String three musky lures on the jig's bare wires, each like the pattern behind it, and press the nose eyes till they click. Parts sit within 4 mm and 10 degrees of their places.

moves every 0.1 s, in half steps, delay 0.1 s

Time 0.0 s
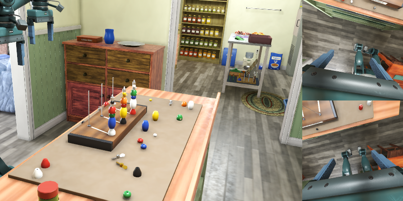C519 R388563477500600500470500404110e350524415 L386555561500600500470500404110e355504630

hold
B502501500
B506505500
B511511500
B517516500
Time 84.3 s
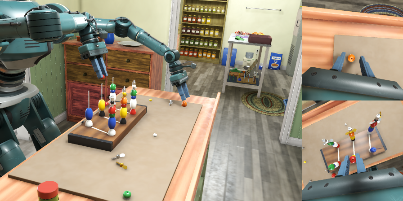C519 R457578522538590480454499411020e426525459 L547619589536591481453501411044e464540630

L500500500
hold
hold
R502502499
R502504499
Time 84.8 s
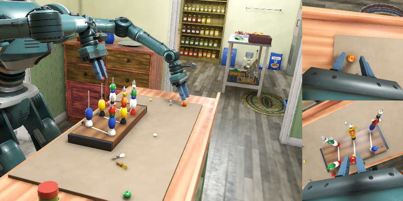C519 R457580523538590480454500411020e426526460 L547619589536591482453501411044e464540630

R500508500
R500508500
R500508500
R500510500
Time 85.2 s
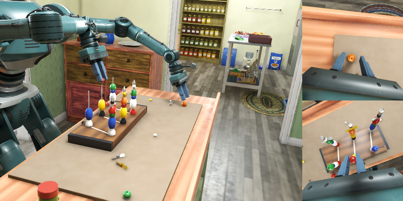C519 R457581523538590480454500411020e427526460 L547619589536591482453501411044e464540630

R501510502
R501508502
R500508500
hold
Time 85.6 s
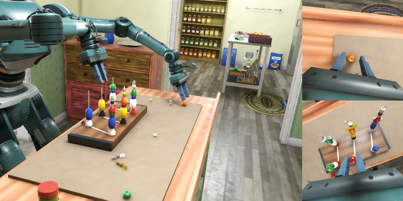C519 R457583523538590480454500411020e427528460 L547619589536591482453501411044e464540630

hold
hold
R500512500 L500508500
R500526500 L500518500
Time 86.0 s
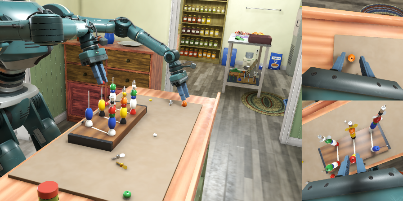C519 R457584523538590480454500411020e427528460 L547619589536591482453501411044e464540630

R500542500 L500526500
R500552500 L500526500
R500550500 L499524498
R500540500 L501518498
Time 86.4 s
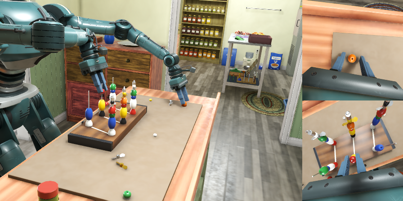C519 R457594523538590480454499411020e428533460 L547624589536591481453501412044e464543629

R500528500 L500512500
R500518500 L500508500
R500510500
hold
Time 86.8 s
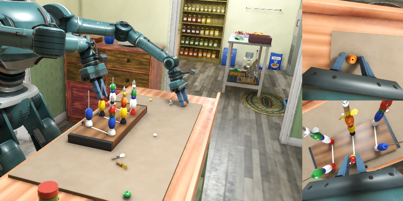C519 R457599523538590480454499411020e428537461 L547627589536591481453501412044e465545628

hold
R500498500500500500518 L500500500500500500460
L500500500500500500460
L500500500500500500462
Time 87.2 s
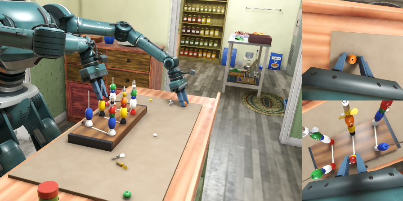C519 R457599523538591480454500411026e428537461 L547627589536591481453501412034e465545628

hold
hold
hold
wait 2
R501480498 L493484496498500501500
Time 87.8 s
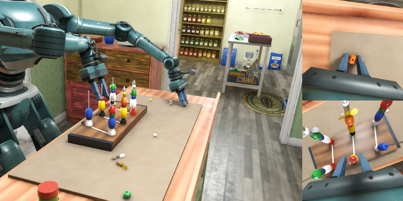C519 R457599523538590480454500411038e428537460 L547627589536591481453501412025e465545628

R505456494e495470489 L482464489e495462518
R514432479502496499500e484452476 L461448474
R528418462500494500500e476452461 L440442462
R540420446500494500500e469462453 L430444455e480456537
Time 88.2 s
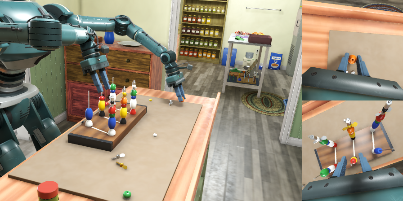C519 R460588520538590481456500410038e426531458 L541618585537591481454500411025e464537631

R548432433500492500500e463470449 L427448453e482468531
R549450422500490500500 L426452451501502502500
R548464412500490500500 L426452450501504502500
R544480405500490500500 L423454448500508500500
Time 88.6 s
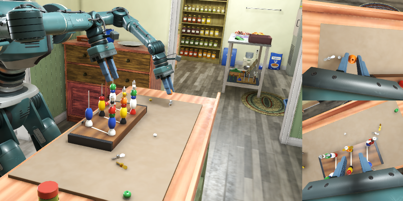C519 R470575504539591484462500408038e418525447 L525606575537591481453501412025e460528638

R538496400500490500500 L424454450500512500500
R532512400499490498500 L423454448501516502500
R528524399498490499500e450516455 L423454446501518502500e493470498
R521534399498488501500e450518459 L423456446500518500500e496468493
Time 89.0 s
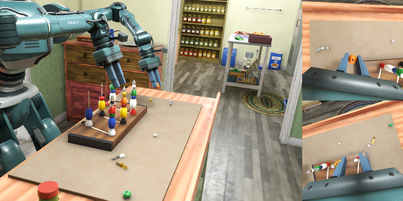C519 R478575482541590487469500405038e407527435 L508596564535591478445501417025e457522641

R518538402500488500500e451524463 L423458448500518500500e497472490
R518544402500490500500e455526470 L423458446500520500500e500474485
R516546403500490500500e461524474 L422460444501522502500e501472483
R517544405500490500500 L422464442501520502500
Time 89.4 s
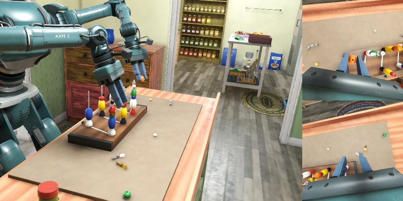C519 R482584461541591491477500403038e397532427 L491586553532591473433501426025e457516639

R517546405499490498500 L422466442500520500500
R517546405499492498500 L423472440498520501500
R517546405498492501500 L424476436499518502500e509472449
R519548404498492501500 L423482434501516502500
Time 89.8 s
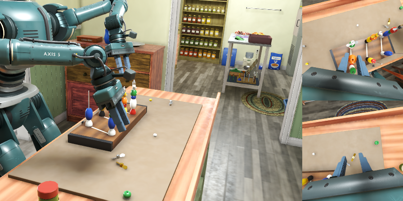C519 R485594440542591494484500401038e391538423 L474580540527591468423501436025e458510632

R519550406 L425486433500512500500
R518554409499498498500 L434498441500508500500
R518556415 L447506451500506500500
R516558430 L467516468
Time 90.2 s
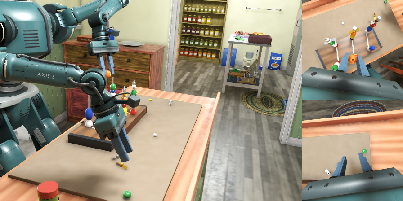C519 R489605419542591494487500401038e391543424 L459578526524591467418501443025e460505617

R513556448e526522517 L483520484e503500476
R508544470
R503530489 L499502498
R501516498500500500500 L500500500
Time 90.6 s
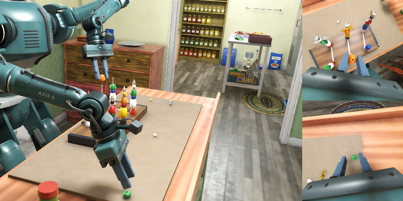C519 R491616409542590494487500401038e396549427 L455580523524591466417501444025e461505610

hold
R501500502
hold
hold
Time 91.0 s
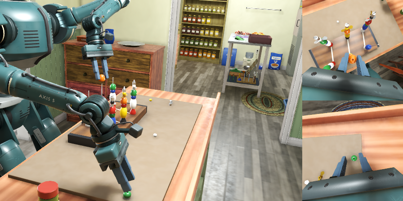C519 R491617409542590494488500401038e397550428 L455581523524591466417501444025e461505610

L502504499
L502506499
L500508500
L500510500
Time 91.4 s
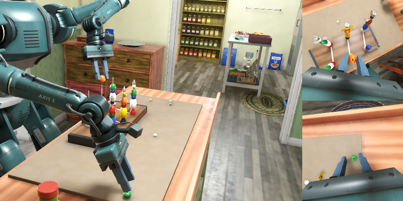C519 R491617409542590494487500401038e397550428 L455581523524591466417501444025e461505610

L500510500
L500508500
L500508500
L500510500
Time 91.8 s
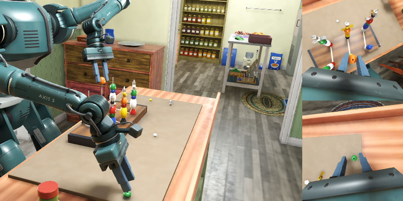C519 R491617409542590494487500401038e397550428 L455583523524591466417501444025e462506610

hold
hold
hold
R500508500 L500514500
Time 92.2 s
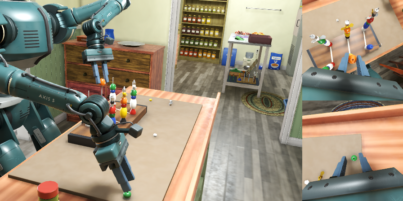C519 R491617409542590494487500401038e397550428 L455584523524591466417501444025e462507609

R499518498 L500532500
R500524500 L500544500
R500526500 L498546501
R500524500 L498536501e507516488
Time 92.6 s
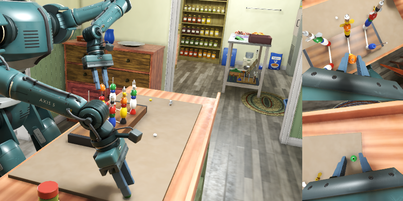C519 R491622409542590494488500401038e398552429 L455593523524591466417501444025e464512607

R499518498 L500522500500500500518
R500512500 L500510500
R501506502
R500502500 L500500500
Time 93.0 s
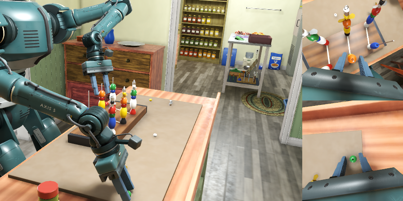C519 R491625409542590494488500401038e398554429 L455596523524591466417501444042e465513606

hold
R500500500500500500462
hold
hold
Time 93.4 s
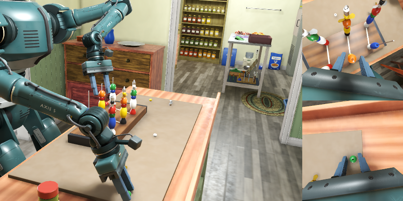C519 R491625409542590494488500401028e398554429 L455596523524591466417501444043e465513606

hold
hold
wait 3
R497484505 L499480502501498502500
R493464517 L495462510503496503500
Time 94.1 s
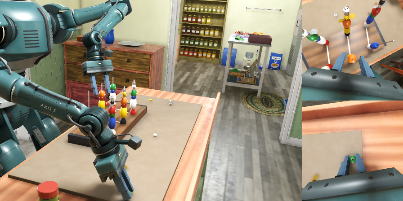C519 R491625409542590494488500401020e398553429 L455595523524591466417500443043e465512607

R481448539 L477456534506490505500
R471444561 L461464562511484507500
R465444576 L458490580514480512500e485476538
R462450581 L464522588517476516500e490492536
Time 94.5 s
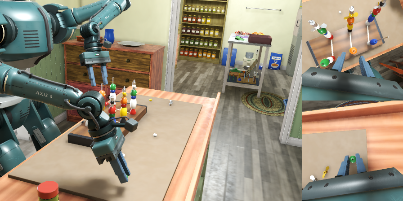C519 R488615417543590494487499401020e392548424 L451587530523593472422500438043e462507612

R462456581 L482546583517474516500
R462456581e476476489 L499558578515474516500
R462454581e481474491 L509564577514474519500
R462454581 L514564579514476519500
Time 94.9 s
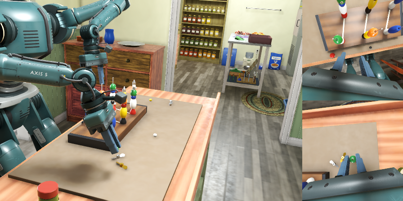C519 R479605435543590494487500401020e384542421 L446595549516598487435500424043e462509620

R461454579 L518558580512478517500
R462452581 L522554579511480515500e489556572
R460454581 L520554565508484512500e488572569
R462452581 L514554546507490508500e492562542
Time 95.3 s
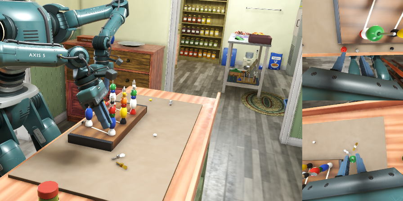C519 R471594452543590494487500401020e382538420 L450608566503600498449500414043e460520634

R461454579 L508544525503494503500
R461456579 L502530508
R460456581 L501516502
R461460583e536474516
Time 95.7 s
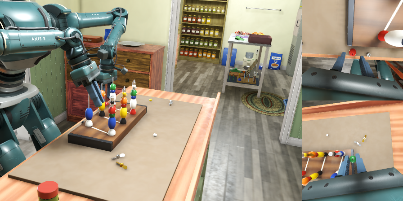C519 R462584470543590494487500401020e385534421 L452618572499600500454500411043e459529640

R461468585e544472522
R461476585e551472528
R465490578e551484530
R473506563e547496530
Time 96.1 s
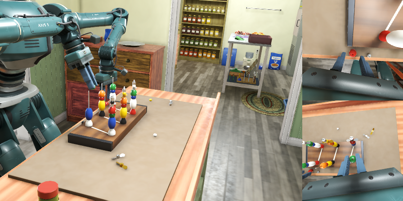C519 R453576488543590494487500401019e394528426 L452619573500600500453500412043e459529639

R483518541e531502518
R491522519e515506508
R495516506e505508503
hold
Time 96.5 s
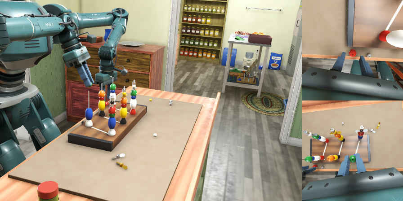C519 R449579498542590494487500401019e402528430 L452619573500600500453500412043e459529639

hold
hold
hold
R502502499
R502506499
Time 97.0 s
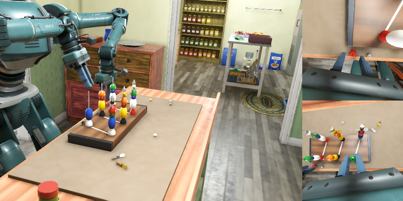C519 R449580498542590495487500401020e402529430 L452619573500600500453500412043e459529639

R500508500
R501508502
R501510502
R500510500
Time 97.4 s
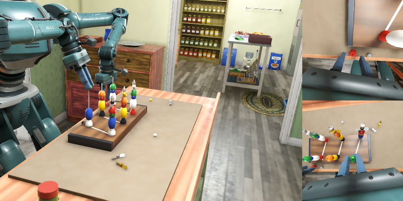C519 R449582498542590495487500401020e402530430 L452619573500600500453500412043e459529639

R500508500
R500500500
hold
hold
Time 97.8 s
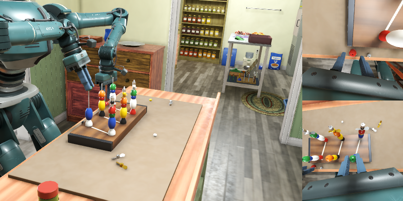C519 R449582498542590495487500401020e402530430 L452619573500600500453500412043e459529639

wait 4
R498496501
R498494501
R498494499
R496498499
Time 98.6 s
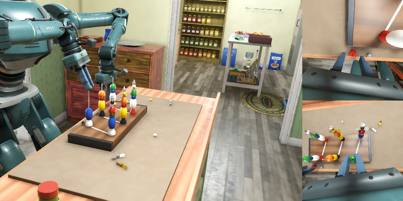C519 R449582498542590495487500401020e402530430 L452619573500600500453500412043e459529639

R496504499
R498508501
R500510500
R500510500
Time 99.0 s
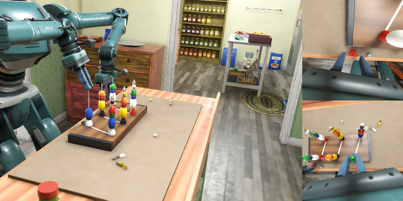C519 R448582498542590495487500401020e402530430 L452619573500600500453500412043e459529639

hold
hold
hold
R500512500 L500508500
